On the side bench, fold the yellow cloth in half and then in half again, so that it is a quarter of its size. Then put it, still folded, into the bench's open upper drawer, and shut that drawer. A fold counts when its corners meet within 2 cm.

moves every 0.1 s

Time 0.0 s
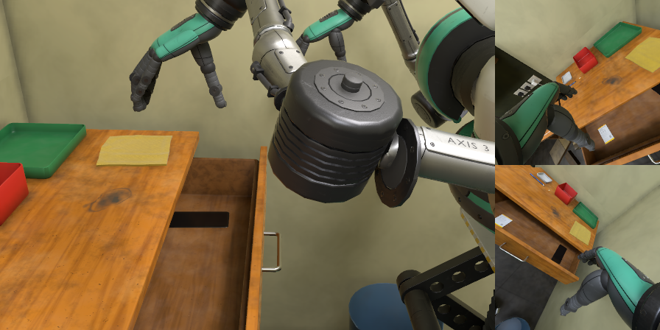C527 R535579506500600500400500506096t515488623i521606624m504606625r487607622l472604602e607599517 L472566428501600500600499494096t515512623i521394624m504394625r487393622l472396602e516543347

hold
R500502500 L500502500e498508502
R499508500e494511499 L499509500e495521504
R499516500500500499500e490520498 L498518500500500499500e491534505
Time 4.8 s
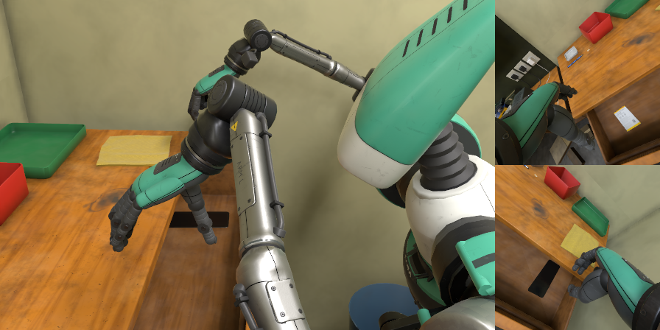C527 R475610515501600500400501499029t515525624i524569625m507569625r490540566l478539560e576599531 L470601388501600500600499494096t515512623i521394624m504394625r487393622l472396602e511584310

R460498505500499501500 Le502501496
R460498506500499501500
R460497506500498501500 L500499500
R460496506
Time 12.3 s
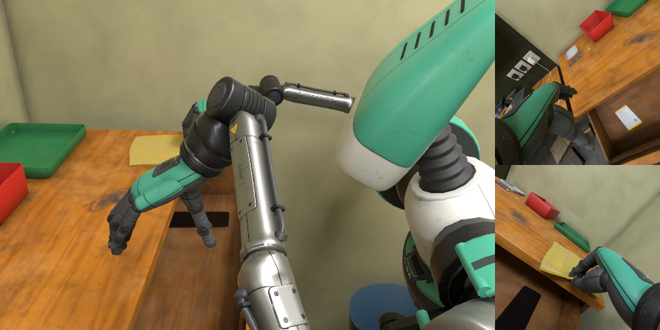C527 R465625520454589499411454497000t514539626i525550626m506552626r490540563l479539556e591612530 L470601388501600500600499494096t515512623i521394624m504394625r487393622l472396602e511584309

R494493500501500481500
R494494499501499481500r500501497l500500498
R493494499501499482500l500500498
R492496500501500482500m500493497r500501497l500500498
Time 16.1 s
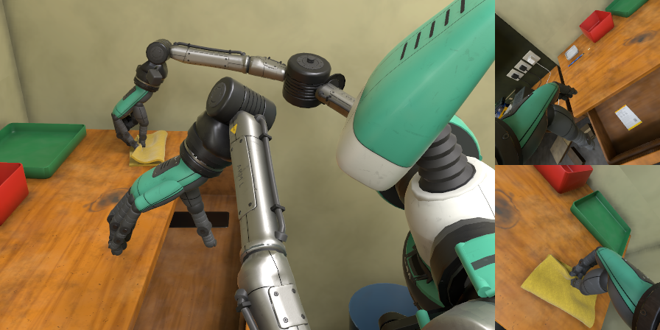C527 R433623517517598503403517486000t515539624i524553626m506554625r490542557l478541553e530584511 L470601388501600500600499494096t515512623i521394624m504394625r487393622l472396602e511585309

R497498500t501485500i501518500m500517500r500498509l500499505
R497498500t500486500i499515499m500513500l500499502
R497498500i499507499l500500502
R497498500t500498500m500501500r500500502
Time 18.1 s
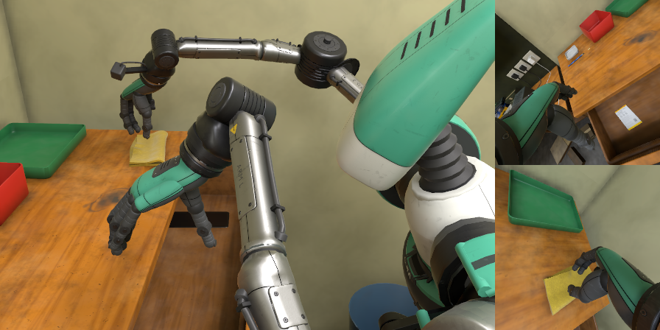C527 R437612510502600499430502572030t515524625i524569625m506569625r490540566l478540559e537573512 L470601388501600500600499494096t515512623i521394624m504394625r487393622l472396602e511584309

R506498495501518500500
R506498494500518500500
R506497494500519500500
R506497494501519500500
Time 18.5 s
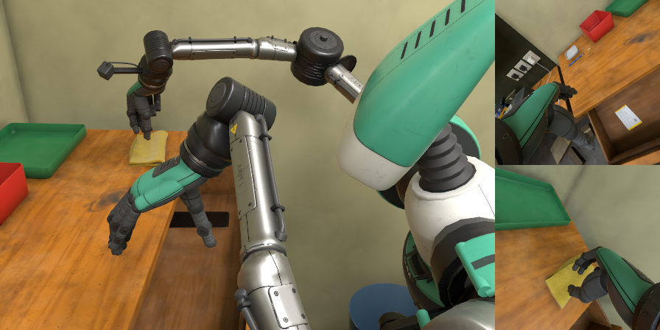C527 R439611508501600499452501588030t515524625i524569625m506569625r490540566l478540559e534570508 L470601388501600500600499494096t515512623i521394624m504394625r487393622l472396602e511584309

R506497494501518500500
R506497494501518500500
R506498495501519500500e489499489
R505498495501518500500
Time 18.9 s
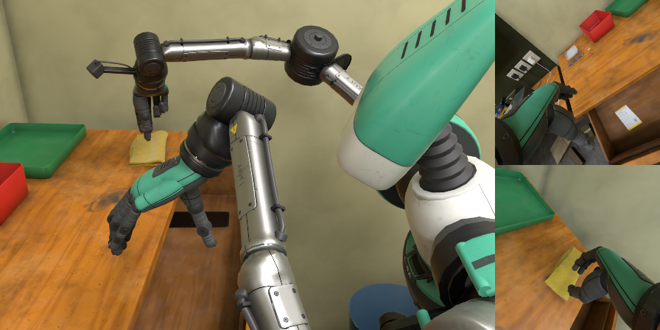C527 R441610506500600500478500598030t515524625i524569625m506569625r490540566l478540559e531569503 L470601388501600500600499494096t515512623i521394624m504394625r487393622l472396602e511584309

R505498495501516500500
R504498497500511499500
hold
R501500500500501500500
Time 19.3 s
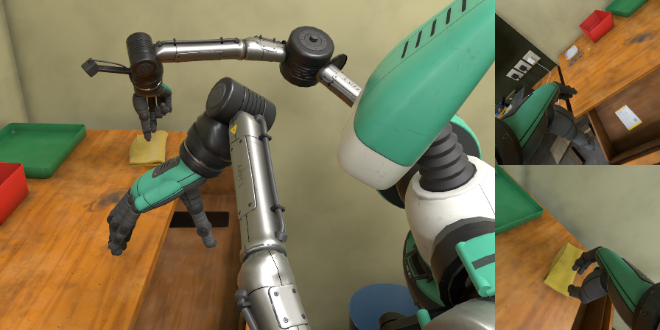C527 R442609504500600500491500600030t515524625i524569625m506569625r490540566l478540559e528568500 L470601388501600500600499494096t515512623i521394624m504394625r487393622l472396602e511584309

hold
R500499500
hold
R499502499500501500500
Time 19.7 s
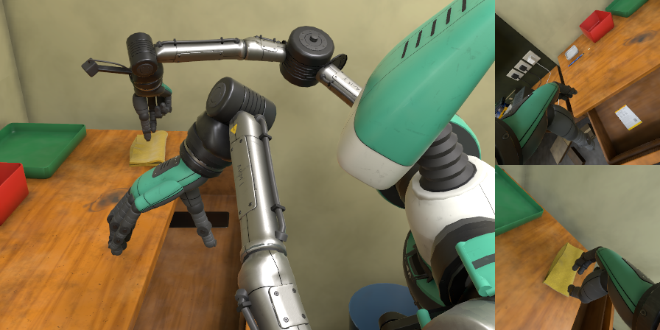C527 R442609504500600500491500600030t515524625i524569625m506569625r490540566l478540559e528568500 L470601388501600500600499494096t515512623i521394624m504394625r487393622l472396602e511584309

R496513497498506500500
R493525495497511499500
R492528495497512499500e484517491
R493524496497509500500e487521497
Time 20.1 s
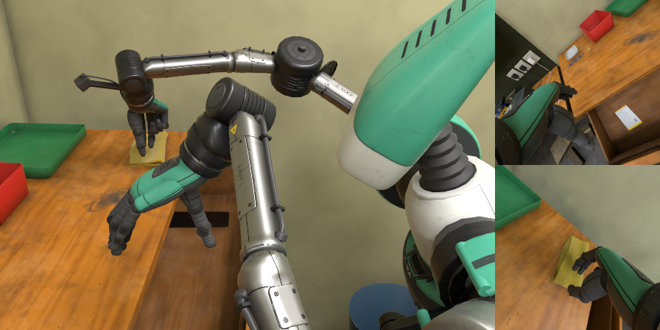C527 R439619502500600496505504600030t515524625i524569625m506569625r490540566l478540559e523573497 L470601388501600500600499494096t515512623i521394624m504394625r487393622l472396602e511584309

R497518498498505501500e492515501
R500514500e499509504
R503508500500496500500
R507506501500491500500
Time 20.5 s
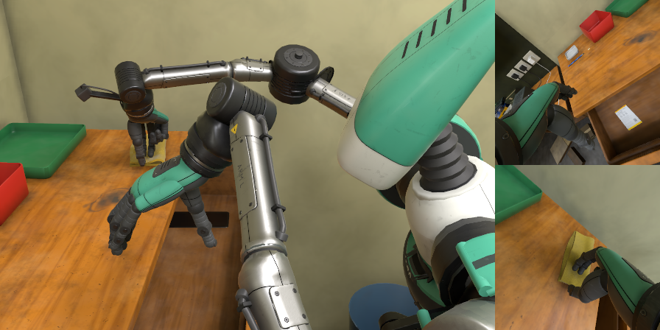C527 R439624502500600495504505600029t515524625i524569625m506569625r490540566l478540559e522577498 L470601388501600500600499494096t515512623i521394624m504394625r487393622l472396602e511584309

R510504501500486500500
R512503502499483500500m500501501
R512503503499482500500i500501501
R512503504499482500500m500502502
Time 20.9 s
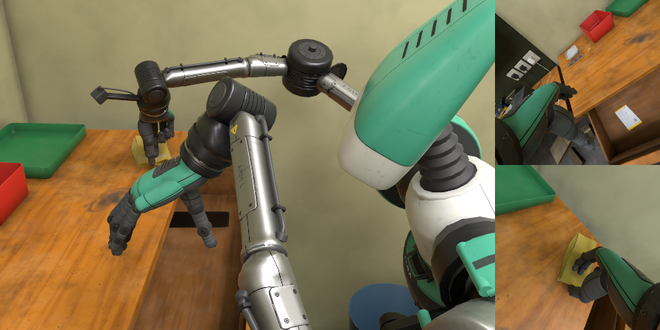C527 R443624503500600495483504598029t515524625i524568625m506567624r490540566l478540559e529576507 L470601388501600500600499494096t515512623i521394624m504394625r487393622l472396602e511584309

R513502504500482499500m500503502
R513503505500482499500
R512503506499482500500m500503501
R512502507499482500500i499501500m500504501
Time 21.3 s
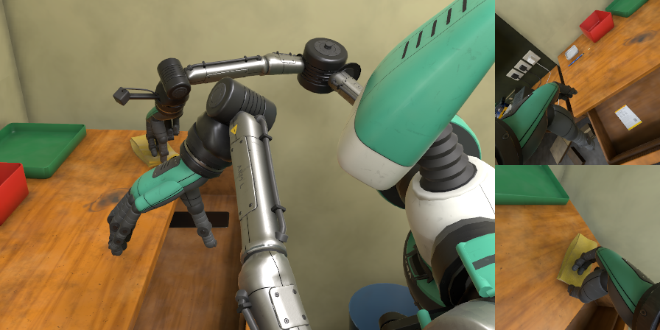C527 R448624505501600496455504589029t515524625i524569626m506568625r490540566l478540559e539577515 L470601388501600500600499494096t515512623i521394624m504394625r487393622l472396602e511584309

R511502507500482499500
R511502507500482499500
R510502508499482499500
R510502509499482500500
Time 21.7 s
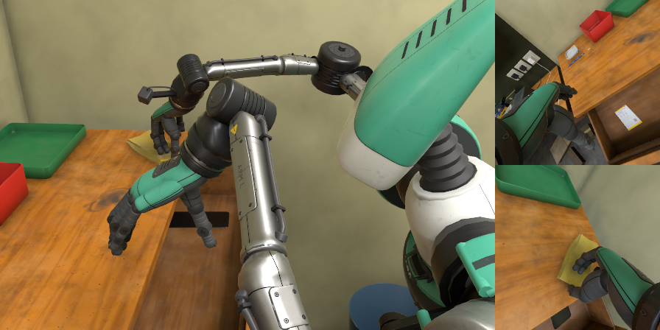C527 R452624507503600497436504577031t515524625i523570626m506570626r490540566l478540559e547580521 L470601388501600500600499494096t515512623i521394624m504394625r487393622l472396602e511584309

R510502509500482500500
R509502510500481500500i501500500
R508502510500481500500
R508502511500482500500i500499500
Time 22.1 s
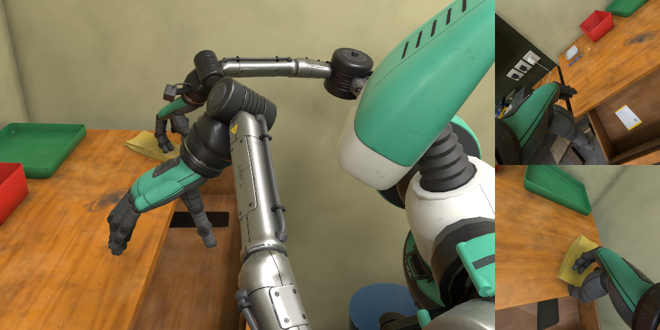C527 R456624512503600498416504555031t515524625i524570626m506570626r490540566l478540559e556585526 L470601388501600500600499494096t515512623i521394624m504394625r487393622l472396602e511584309

R507502511499482499500
R507501511499482499500
R506501512500482500500m499502500
R506502512500482500500
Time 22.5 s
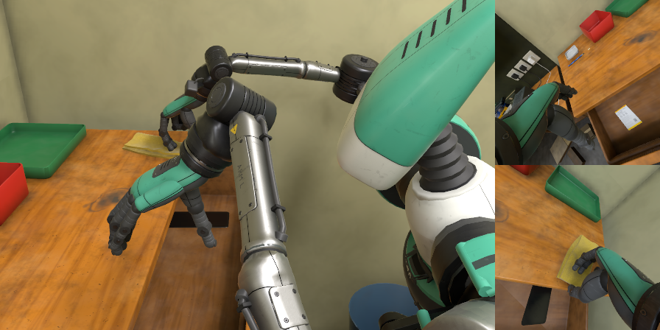C527 R458624516504600499405504532031t515524625i524570626m506570625r490540566l478540559e562589528 L470601388501600500600499494096t515512623i521394624m504394625r487393622l472396602e511584309

R505502512500482500500i500499499m500501500
R503501512500482500500
R503501512500482500500
R503501511500484500500
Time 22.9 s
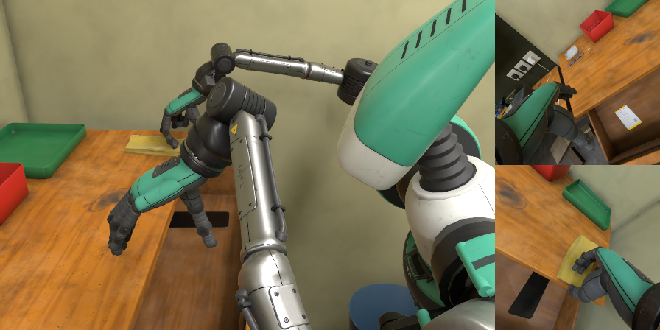C527 R460625521504600500400504506030t515524625i524569625m506570625r490540566l478540559e565592530 L470601388501600500600499494096t515512623i521394624m504394625r487393622l472396602e511584309

R502501507500489500500m500500501
R501501503
Ri501499501
hold
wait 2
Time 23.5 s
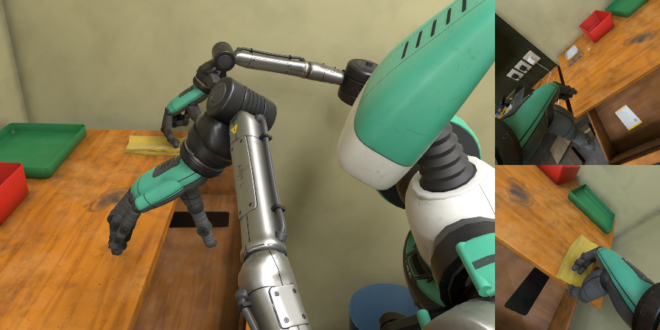C527 R460624522504600501400504499030t515524625i524569626m506569626r490540566l478540559e565592530 L470601388501600500600499494096t515512623i521394624m504394625r487393622l472396602e511584309

R504502500500500505500
R508503500500500511500i499500500
R508504501499500515500
R506504501499500516500
